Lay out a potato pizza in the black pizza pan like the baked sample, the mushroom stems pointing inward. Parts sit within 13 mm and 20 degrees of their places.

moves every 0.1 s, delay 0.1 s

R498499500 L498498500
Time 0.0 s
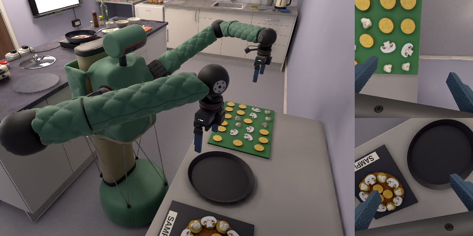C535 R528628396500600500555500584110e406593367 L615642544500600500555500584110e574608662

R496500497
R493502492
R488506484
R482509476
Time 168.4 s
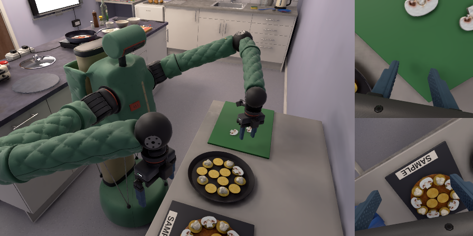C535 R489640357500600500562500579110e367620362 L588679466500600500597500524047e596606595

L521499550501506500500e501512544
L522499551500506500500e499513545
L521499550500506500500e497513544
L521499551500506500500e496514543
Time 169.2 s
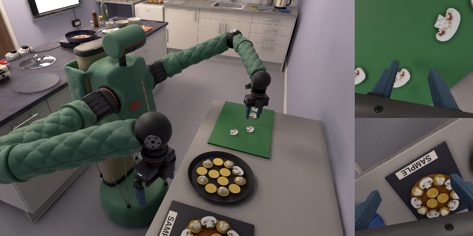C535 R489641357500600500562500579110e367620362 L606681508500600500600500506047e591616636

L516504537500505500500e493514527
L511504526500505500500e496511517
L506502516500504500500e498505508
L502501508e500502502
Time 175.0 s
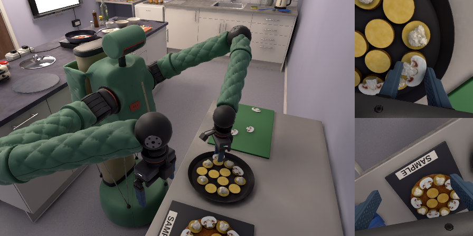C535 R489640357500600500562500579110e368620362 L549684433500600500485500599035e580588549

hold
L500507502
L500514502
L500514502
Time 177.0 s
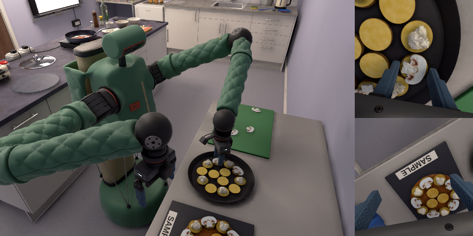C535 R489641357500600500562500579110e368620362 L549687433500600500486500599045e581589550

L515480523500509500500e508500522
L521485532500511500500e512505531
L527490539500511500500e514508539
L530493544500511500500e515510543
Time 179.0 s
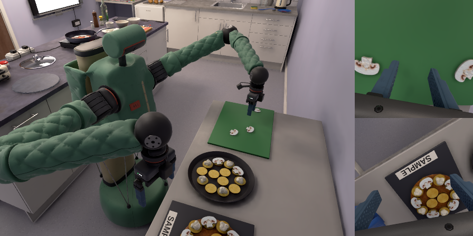C535 R489640357500600500562500579110e367620362 L608680519500600499560501580048e586614645

L527505540500511500500e493517525
L522504533500510500500e494514520
L515503523500509499500e497510511
L509502515500507499500
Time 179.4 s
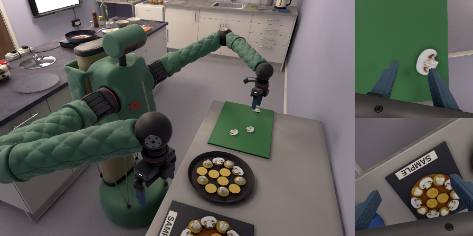C535 R489640357500600500562500579110e367620362 L619682534499600500572501570048e582620656

L504501507
L501500503501501500500
hold
hold
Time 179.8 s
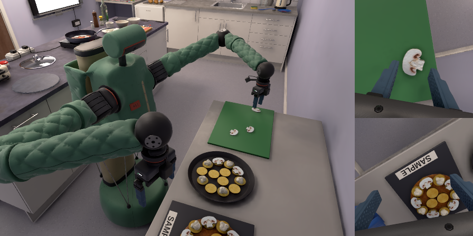C535 R489640357500600500562500579110e367620362 L620683536500600500575500566048e582621657

hold
hold
L499498501
hold
L499498500
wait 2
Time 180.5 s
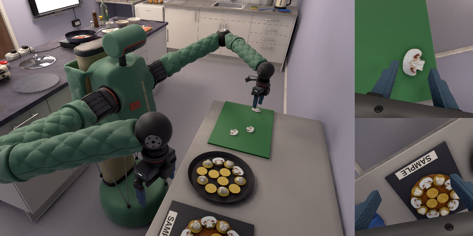C535 R489640357500600500562500579110e367620362 L620683536500600500575500566048e582621657

L499499501
L499504501
L500512501
L500517501
L500517501
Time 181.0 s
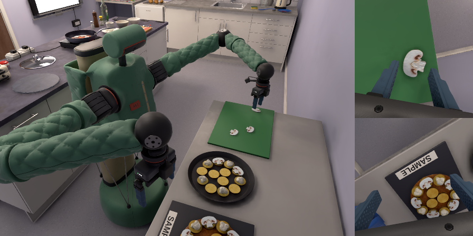C535 R489640357500600500562500579110e367620362 L620686536500600500575500566048e583622657

L500512501
L500506501
hold
hold
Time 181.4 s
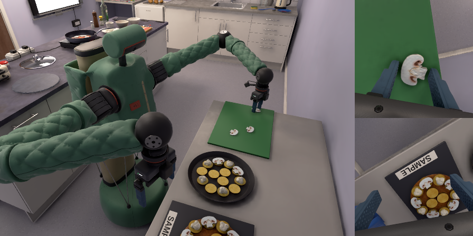C535 R489640357500600500562500579110e367620362 L620691536500600500575500566048e583624657

L499499501500500500485
hold
hold
hold
hold
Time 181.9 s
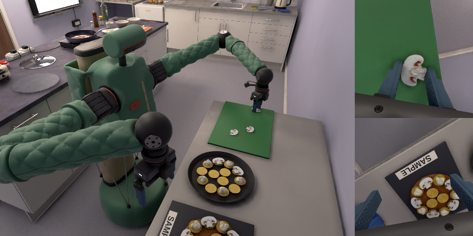C535 R489640357500600500562500579110e367620362 L620691536500600500575500566036e583624657

hold
L500493500
L499486500e501493495
L495480495499503500500e501489493
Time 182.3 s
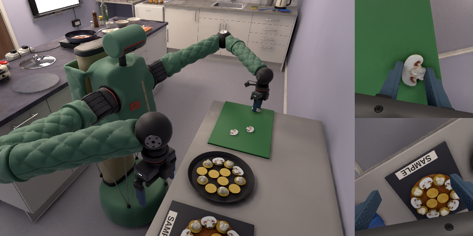C535 R489640357500600500562500579110e367620362 L620689536500600500575500566034e583623657

L490478489499506500500
L482480479500507500500
L475484469500508500500
L467489460500509500500e513482463
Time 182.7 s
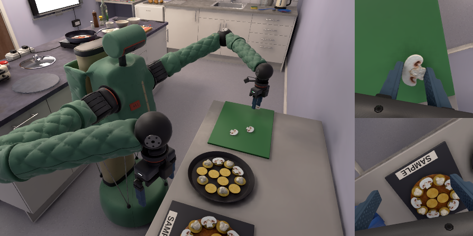C535 R489640357500600500562500579110e367620362 L614681528500600500581500559034e585618651

L464493457500510500500e513481458
L463495455500510500500e514483454
L462498454500509500500e514485452
L462499454500509500500e513486449
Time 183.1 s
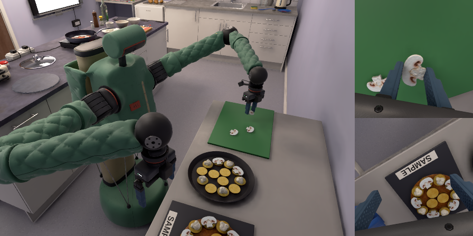C535 R489640357500600500562500579110e367620362 L599679509500600501588500547034e589610634

L463499455499509500500e511487449
L463498455499509500500e510489448
L463499455499509501500e508490446
L463499455500509501500e507492445
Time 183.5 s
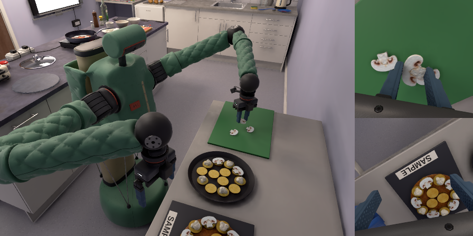C535 R489641357500600500562500579110e367620362 L584680489500600500594500535034e593604614

L464498456500509500500e505493445
L464498456499509500500e502493443
L463499455499509500500e500495441
L463499455499509500500e498496441
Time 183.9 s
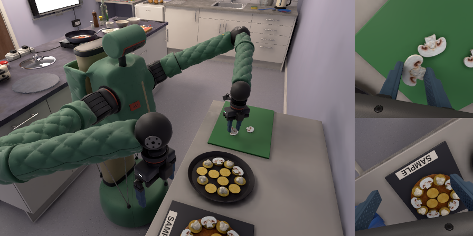C535 R489641357500600500562500579110e367620362 L569679470500600500597500523034e593600592

L463499454499510500500e496498440
L463499455500510500500e495500441
L463499455500509500500e492501439
L463499456499509500500e490502442
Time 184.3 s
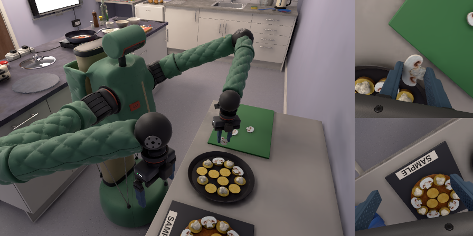C535 R489641357500600500562500579110e368620362 L554680450500600501600500509034e591598568

L463501455499509500500e488505441
L464503456500509500500e487508442
L464505457500509500500e485510443
L467506461499509500500e485511448
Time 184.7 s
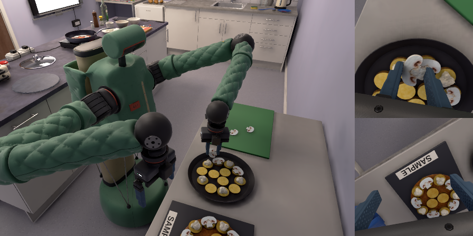C535 R489641357500600500562500579110e368620362 L538681431500600501600500496034e585599546

L473506467499509500500e487512457
L482504478499508500500e491511469
L488503487499506501500e494510478
L495500495e497507488
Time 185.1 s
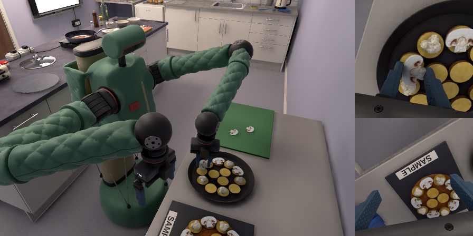C535 R489641357500600500562500579110e368620362 L530684421500600500599500486034e581601535

L498499500500501500500e499506492
hold
hold
hold
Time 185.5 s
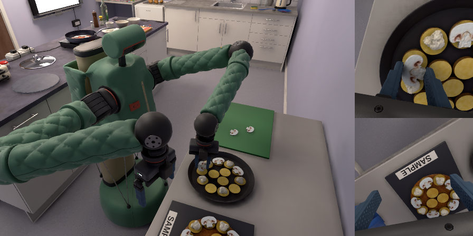C535 R489641357500600500562500579110e368620362 L529684420500600500599500484034e581601533

hold
hold
L501499502
hold
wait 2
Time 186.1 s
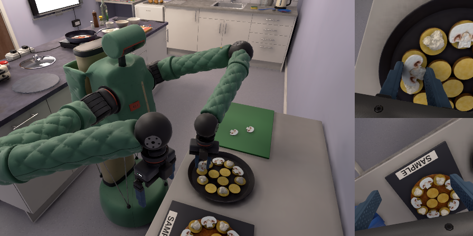C535 R489641357500600500562500579110e368620362 L530684420500600500599500484034e581601533

L499506502
L500513502
L500515502
L500510501
L499504501
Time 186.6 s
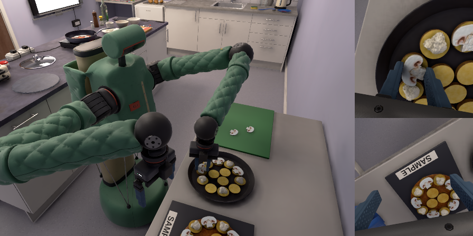C535 R489641357500600500562500579110e368620362 L530689420500600501599500484034e582605532

L499500501499500500511
hold
L500499502500500500500
hold
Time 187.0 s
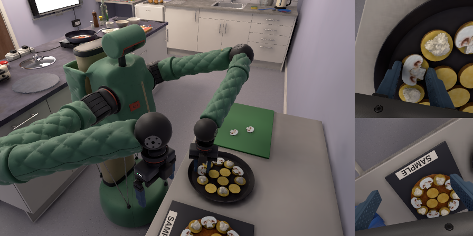C535 R489641357500600500562500579110e368620362 L530690420500600500599500484045e582605532

hold
L500498501
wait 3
L500493501
L500487502e497497498
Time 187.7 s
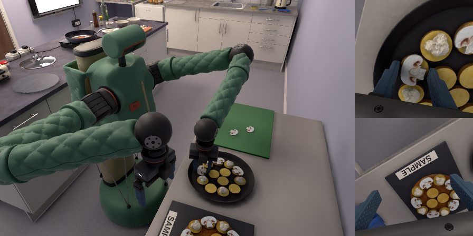C535 R489641357500600500562500579110e368620362 L530690420500600500599500484045e582605532

L504481506500501500500e499494504
L509479511500503500503
L518480519500504500500
L525485527500505500500
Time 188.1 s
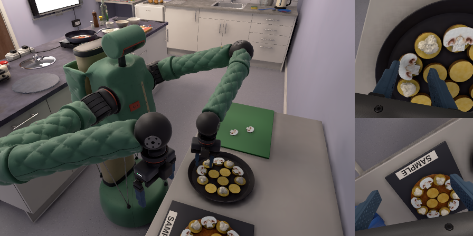C535 R489641357500600500562500579110e368620362 L534682424500600500598500480048e583601538

L532489534500505500500e516503535
L535493537500505500500e516504538
L537495539500505500500e516507540
L536498538500505500500e515510539
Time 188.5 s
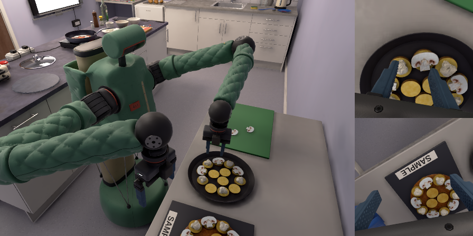C535 R489640357500600500562500579110e368620362 L548679438500600500596500473048e590602556

L537499538500505500500e514512539
L537499539500505500500e512511540
L538499540500505500500e511512541
L536498538500505500500e508510538
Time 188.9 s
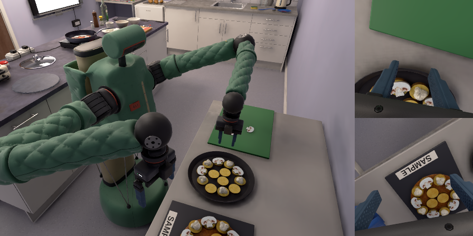C535 R489641357500600500562500579110e368620362 L563679454499600500594500466048e595605576

L538499539501505500500
L536499538501505499500
L538500539500505499500e505513539
L538501540500505500500e503512539
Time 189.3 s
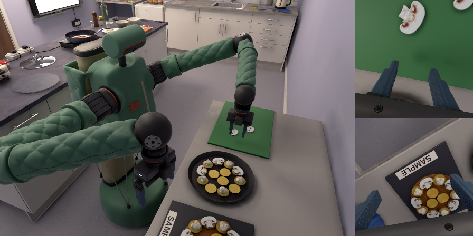C535 R489641357500600500562500579110e367620362 L579680470500600500591500459048e597609595

L537502539500505500500e502513537
L535503537500505500500e501515533
L532504534500505500500e500514529
L527505529500505500500e500512522
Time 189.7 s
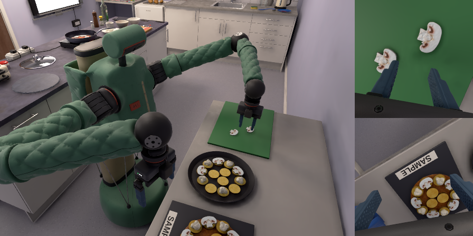C535 R489641357500600500562500579110e367620362 L594681485499600500588500453048e597614611

L519503520500505499500
L512502513
L505501507501502500500
hold
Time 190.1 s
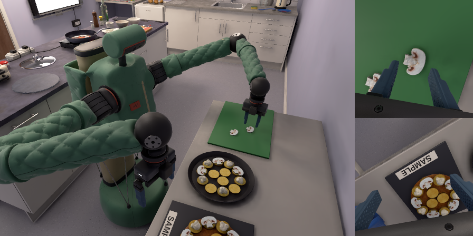C535 R489641357500600500562500579110e367620362 L599683491500600500586500448048e597617617

L500499501500500500500
hold
L499500501
L499507501
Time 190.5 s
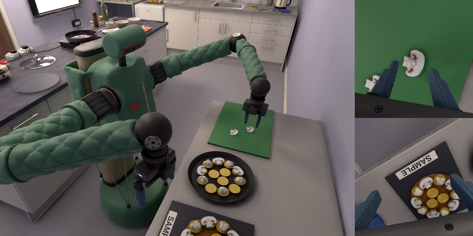C535 R489641357500600500562500579110e367620362 L599683491500600500586500448048e597617617

L499515501
L499518501
L500516501
L500508501
